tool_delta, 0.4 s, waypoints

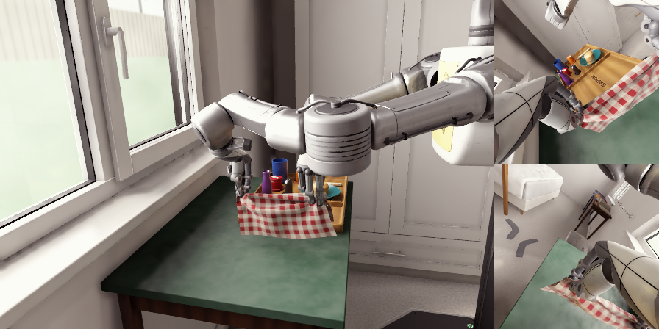R 156 351 840, 1 100 0, -39 1 -92, 0, tips 17 39 133, 25 53 135, 5 49 134, -11 47 60. L -33 351 917, 0 100 1, -39 0 -92, 0, tips 18 -48 132, 26 -60 136, 6 -56 134, -11 -47 60. Base. Camera 1242, -1 29 96, 100 5 0

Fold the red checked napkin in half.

R500500500t501516495i497490496m500493496r500500500 L500499500t501488495i497512495m500507495r500500500 B500500500
